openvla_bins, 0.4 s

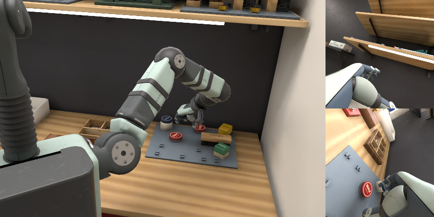R 93 67 1216, 10 74 67, -86 -27 43, 39, tips 12 4 105, 12 74 105, 5 37 62, -9 34 56. L -655 -120 899, 74 -12 66, 54 70 -46, 81, tips 13 10 103, 18 -89 104, 3 -89 105, -11 -90 102. Base. Camera 1496, 4 -90 -43

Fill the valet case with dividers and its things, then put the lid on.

207 147 108 126 150 138 122 128 128 128 128 128 128 128 128 128 128 128 128 128 128 128 128 128 128 255 128 128 128 128 128 128 128 128 128 128 128 128 128 128 128
